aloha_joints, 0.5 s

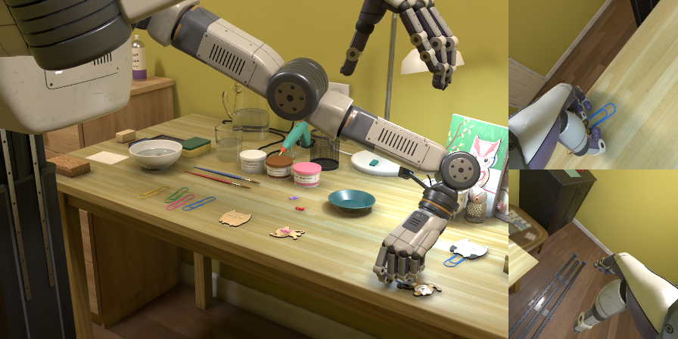R joints 96 12 -73 82 -122 94 -116, 628 16 430, 0 0 -100, 100 0 0, 96, tips 15 -12 123, 21 106 124, 4 106 125, -13 107 122, -28 104 102. L joints 58 12 -2 11 37 -94 -133, 589 270 -1, 0 0 -100, 46 89 0, 20, tips 16 -22 106, 17 -70 107, 6 -44 74, -10 -40 66, -22 -39 60. Torso joints 732. Base. Camera 844 -687 573, -47 81 -35, 86 50 0
[1.018, 0.205, -0.042, 0.185, 0.643, -1.647, -2.322, 0.21, 0.016, -0.022, 0.106, 0.017, -0.070, 0.107, 0.006, -0.044, 0.074, -0.010, -0.040, 0.066, -0.022, -0.039, 0.060, 1.668, 0.211, -1.270, 1.423, -2.127, 1.643, -2.033, 1.00, 0.015, -0.012, 0.123, 0.021, 0.106, 0.124, 0.004, 0.106, 0.125, -0.013, 0.107, 0.122, -0.028, 0.104, 0.102, 0.732, 0.000, 0.000, 0.000]

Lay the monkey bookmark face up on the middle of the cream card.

[1.024, 0.197, 0.040, 0.155, 0.556, -1.625, -2.344, 0.19, 0.016, -0.024, 0.106, 0.016, -0.071, 0.108, 0.006, -0.044, 0.075, -0.010, -0.040, 0.066, -0.021, -0.039, 0.060, 1.666, 0.212, -1.271, 1.424, -2.128, 1.641, -2.032, 1.00, 0.015, -0.012, 0.123, 0.021, 0.106, 0.124, 0.004, 0.106, 0.125, -0.013, 0.107, 0.122, -0.028, 0.104, 0.102, 0.733, 0.000, 0.000, 0.000]
